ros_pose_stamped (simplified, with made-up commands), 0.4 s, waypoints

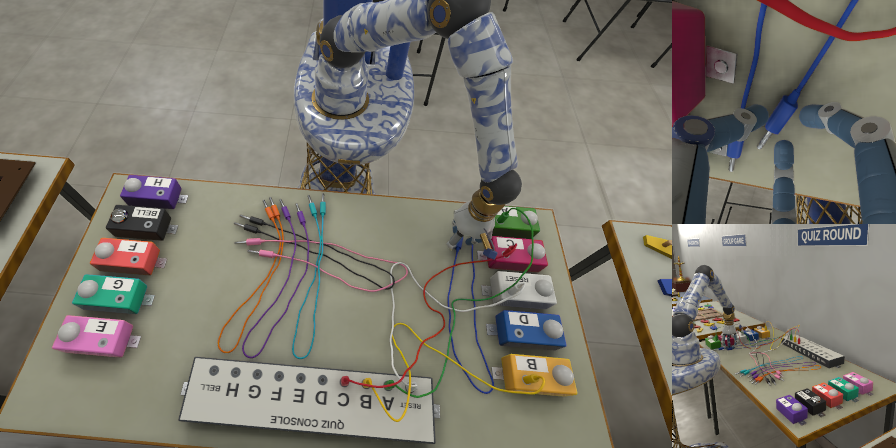R 410 336 29, -6 3 -100, -26 -97 -1, 31, tips 0 -23 147, 20 12 146, -20 11 147. Base. Camera 857 23 844, -49 -1 -87, -7 100 3
pose: {position: {x: 0.4098, y: 0.3362, z: 0.0290}, orientation: {x: -0.991, y: 0.131, z: 0.031, w: 0.009}}
gripper: {position: 0.0305}
thumb: {thumb_x: 0.0000, thumb_y: -0.0235, thumb_z: 0.1467}
index: {index_x: 0.0202, index_y: 0.0118, index_z: 0.1462}
middle: {middle_x: -0.0199, middle_y: 0.0114, middle_z: 0.1468}
base: {forward: 0.0000, left: 0.0000, turn_left: 0.000}

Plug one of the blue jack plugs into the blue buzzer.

pose: {position: {x: 0.4080, y: 0.3357, z: 0.0152}, orientation: {x: -0.991, y: 0.131, z: 0.031, w: 0.009}}
gripper: {position: 0.0231}
thumb: {thumb_x: 0.0000, thumb_y: -0.0175, thumb_z: 0.1467}
index: {index_x: 0.0162, index_y: 0.0088, index_z: 0.1462}
middle: {middle_x: -0.0139, middle_y: 0.0084, middle_z: 0.1468}
base: {forward: 0.0000, left: -0.0001, turn_left: 0.000}
